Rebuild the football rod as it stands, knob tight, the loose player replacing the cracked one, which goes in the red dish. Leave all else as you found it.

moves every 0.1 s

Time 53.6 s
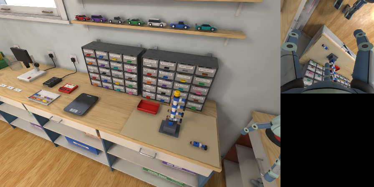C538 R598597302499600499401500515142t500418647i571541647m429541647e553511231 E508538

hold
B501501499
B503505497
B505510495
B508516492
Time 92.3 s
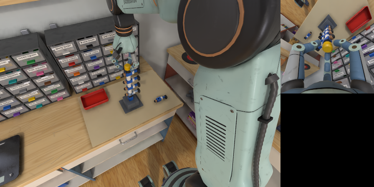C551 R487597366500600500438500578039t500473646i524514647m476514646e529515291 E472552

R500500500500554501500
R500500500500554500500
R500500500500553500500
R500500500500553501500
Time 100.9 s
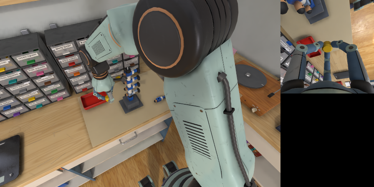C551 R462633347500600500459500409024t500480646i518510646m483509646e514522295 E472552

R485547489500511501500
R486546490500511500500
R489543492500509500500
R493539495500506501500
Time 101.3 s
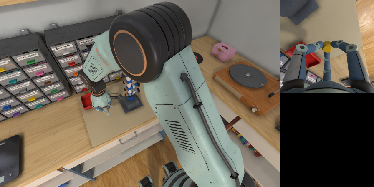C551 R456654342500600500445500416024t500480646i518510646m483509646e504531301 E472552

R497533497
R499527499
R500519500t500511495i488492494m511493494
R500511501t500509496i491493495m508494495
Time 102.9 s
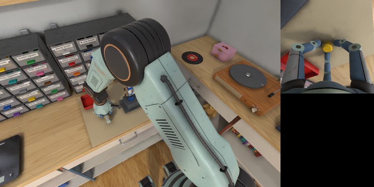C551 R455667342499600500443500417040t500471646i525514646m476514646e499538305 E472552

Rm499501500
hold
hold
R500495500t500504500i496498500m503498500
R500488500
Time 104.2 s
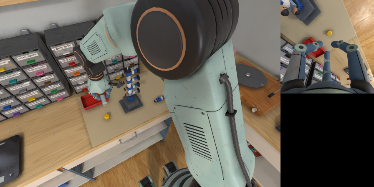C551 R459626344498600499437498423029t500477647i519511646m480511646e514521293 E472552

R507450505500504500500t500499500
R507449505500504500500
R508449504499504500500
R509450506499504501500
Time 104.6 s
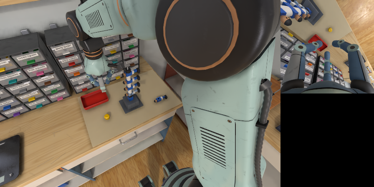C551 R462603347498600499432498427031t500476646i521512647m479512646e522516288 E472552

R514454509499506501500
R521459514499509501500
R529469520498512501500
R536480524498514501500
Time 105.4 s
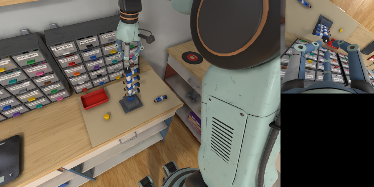C551 R491587366492600496409491460031t500476646i521512647m479512646e531514289 E472552

R535516524497517501500
R527521518498515501500
R513524509499509501500
R501525502500505500500
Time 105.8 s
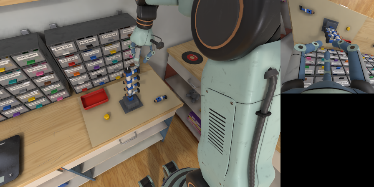C551 R501597373489599494403488478031t500476646i521512647m479512646e533516294 E472552

R495524499
R494523497500501500500
R496519498
R498512499
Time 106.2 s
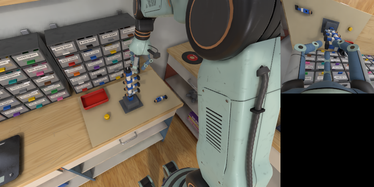C551 R499606372489599494403488480031t500476646i521512647m479512646e532517296 E472552

R499506499
R500502500
hold
hold
R500500501500499500500
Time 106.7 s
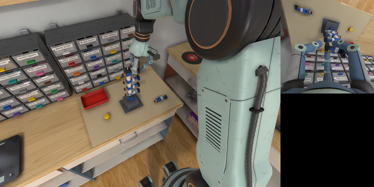C551 R499607372489599494403488480031t500476646i521512647m479512646e532517296 E472552

R499501501500498500500
hold
hold
hold
Rt500504500i496498500m504498500
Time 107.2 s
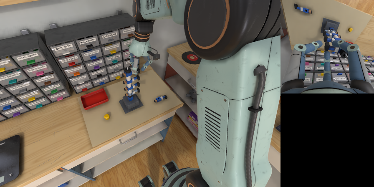C551 R499607372489599494403488478031t500476646i521512647m479512646e532517297 E472552

hold
Rt500504500i496498500m504498500
Rt500504500i496497500m504498500
Rt500504500i496497500m504498500
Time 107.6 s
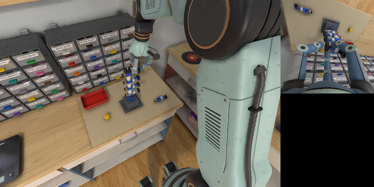C551 R499607372489599494403488478021t500482646i516509647m484509647e532517297 E472552

Rt500504500i496497500m504498500
Rt500504500i495498500m504498500
Rt500504500i495498500m504498500
Rt500504500i499500500m501500500
Rt500504498i494496496m506497497
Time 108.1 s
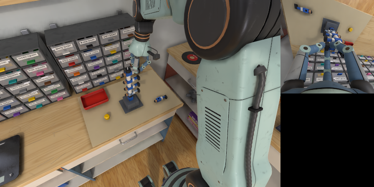C551 R499607372489599494403488478014t500486647i513508648m487508647e532517297 E472552

Rt500508495i488492492m512493492
Rt500512493i482489488m518489489
Rm517490489
Rt500512494
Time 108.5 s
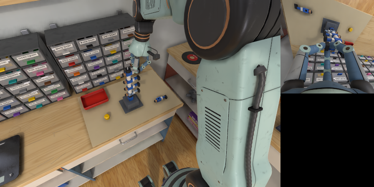C551 R499607372489599494403488478010t500487646i512506646m488506646e532517297 E472552

Ri482490489m517491490
hold
Rt500513493m517491489
R500498500
R500496499501502499500
R501493499
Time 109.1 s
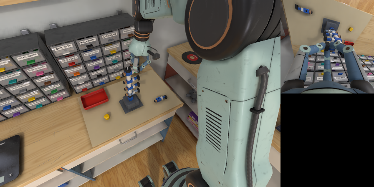C551 R499606372490599495403489479010t500487645i512506646m488506646e532517296 E472552

R501488499500502499500
R500486500
R500487499500501500500
R500491500
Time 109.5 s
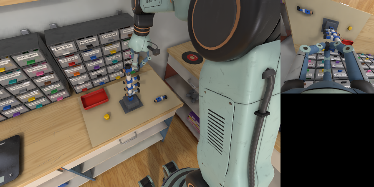C551 R499600371490599495402489481010t500487645i512506646m488506646e532516294 E472552

R500496500
hold
R500500500
hold
R501497500
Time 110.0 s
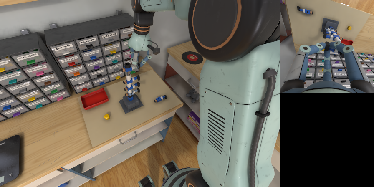C551 R499600371490599495402489481010t500487645i512506646m488506646e532516294 E472552

R500492500
R500485500
R500477500
R500474501
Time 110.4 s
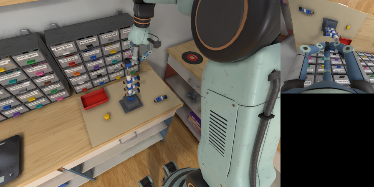C551 R499592372490599495402489481010t500487645i512506646m488506646e533515293 E472552

R500473504
R501479511i482489488m518492489
R501488520
R501499528
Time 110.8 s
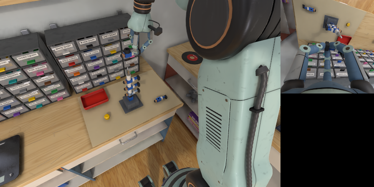C551 R499584378490599495402489481010t500487645i512506646m489507646e532517296 E472552

R502510532
R502523531
R502535529
R501543525501500499500
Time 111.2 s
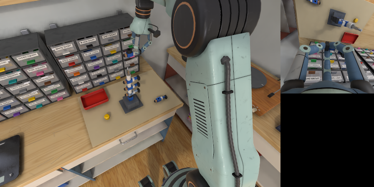C551 R500596391490599495402490481010t500487645i512506646m489507646e530525309 E472552

R501547522
R501548521
R501547520
R501548520
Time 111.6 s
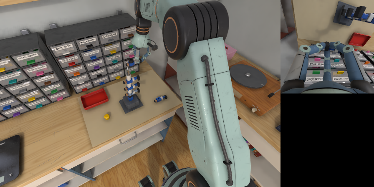C551 R500618400491599495402490481010t500487645i512506646m489507646e528535319 E472552

R501548520
R501547520
R501547520
R501548519
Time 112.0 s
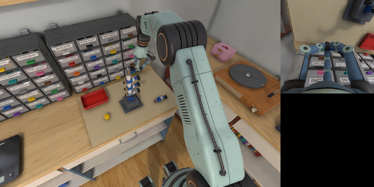C551 R501639409491599495402490481010t500487645i512506646m489507646e527548330 E472552

R501547518
R501544514
R501540508
R500536503
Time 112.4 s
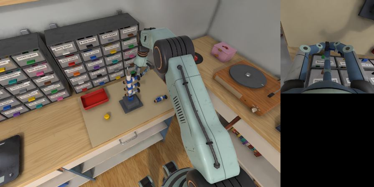C551 R502658414491599495402490481010t500487645i512506646m489507646e526562337 E472552

R500529501
R500523501
R500515500
R500508500
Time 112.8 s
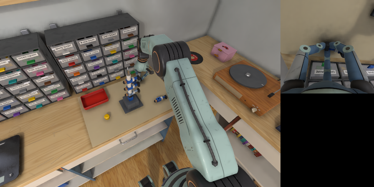C551 R501667414491600496402490481010t500487645i512506646m489507646e525568339 E472552

hold
Ri481490488m517491490
hold
hold
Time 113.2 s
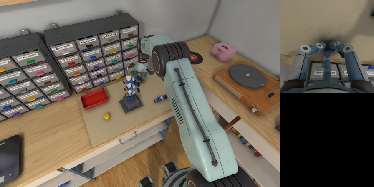C551 R502667414491600496402490481010t500487645i511506646m489507646e525568340 E472552

Rt500507497i490495495m509496496
Rt500499500i500499500m501500500
Rt500498500i502501500m498501500
Rt500496500i503502500m497502500
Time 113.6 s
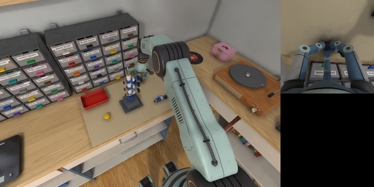C551 R502667414491600496402490481014t500485646i514507647m487507646e525568340 E472552

Rt500492500i508505499m493504499
Rt500491501i509505500m493504500
Ri506504500
hold
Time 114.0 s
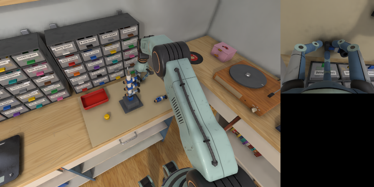C551 R502667414491600496402490481032t500476647i521512646m480511646e525568340 E472552

hold
hold
R500495500
R500488500
R500477499
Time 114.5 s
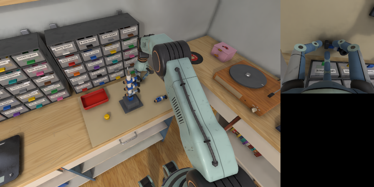C551 R501665414491600496402490481032t500476647i521512646m480512646e525567339 E472552

R500468497
R500460491
R501455483500499500500
R501453477
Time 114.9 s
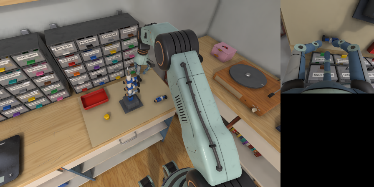C551 R502648410491600496402490481032t500476647i521512646m480512646e526554333 E472552

R501453475499499500500
R501454474
R500455474
R500453473499499500500
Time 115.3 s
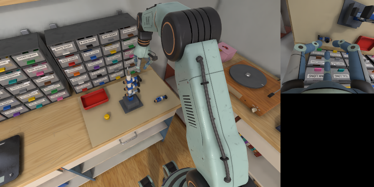C551 R502628399491599496403490480032t500476647i521512646m480512646e528537321 E472552

R501454472
R501459470499499501500
R501467467499499501500
R501480466499499501500
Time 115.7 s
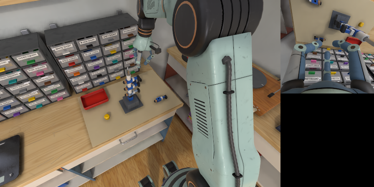C551 R502609386490599495403489479032t500476647i521512646m480512646e531524307 E472552

R499494467499499500500
R496507473499499500500
R492516480
R491521488
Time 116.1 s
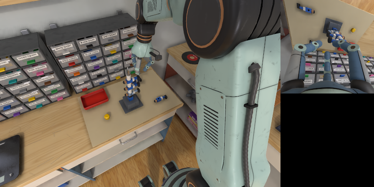C551 R500611374489599495403488477032t500476647i521512646m480512646e532518299 E472552

R493522495
R496519498
R499514500
R500507500
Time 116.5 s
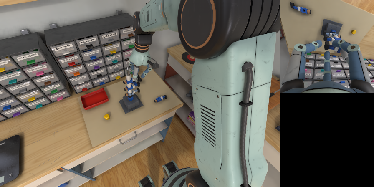C551 R499619372490599494403488477032t500476647i521512646m480512646e530519300 E472552

hold
hold
Rt500505500i496498500m504498500
hold
Rt500505500i496498500
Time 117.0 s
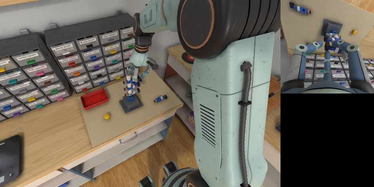C551 R499620372489599494403488477027t500479647i519511646m482510646e530520300 E472552

Rt500505500i496497500m504498500
Rt500505500i496497500m504498500
Rt500505500
Rt500505500i496498500m504498500
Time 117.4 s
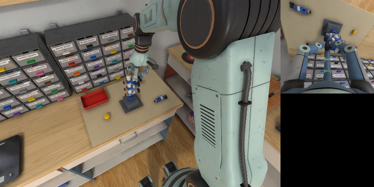C551 R499620372489599494403488477016t500485647i515508646m486508646e530520300 E472552

Rt500505500i496498500m504498500
Rt500500499i499500500m504497500
Rt500504497i495497497m504497497
Rt500510495i488493493m511493493
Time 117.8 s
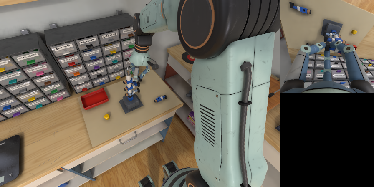C551 R499620372489599494403488477013t500486647i514508647m488507647e530520300 E472552

Rt500516492i482489488m517491488
Ri482489488m517491489
hold
hold
